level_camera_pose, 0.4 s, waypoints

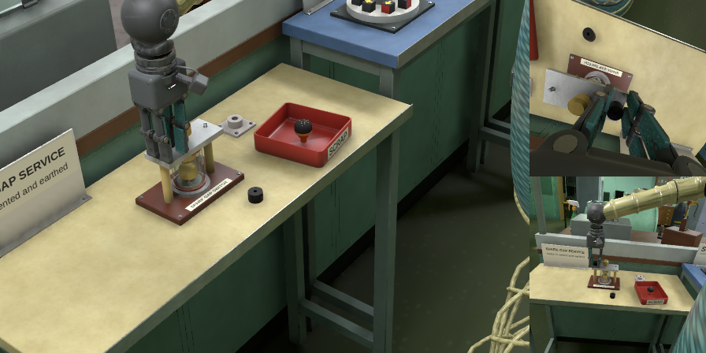R -205 784 1217, -1 100 0, -61 -1 -79, 24. Base. Camera 918, -3 58 82, 100 6 0
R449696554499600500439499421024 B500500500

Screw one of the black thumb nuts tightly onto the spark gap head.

R446696553499600500400499495000
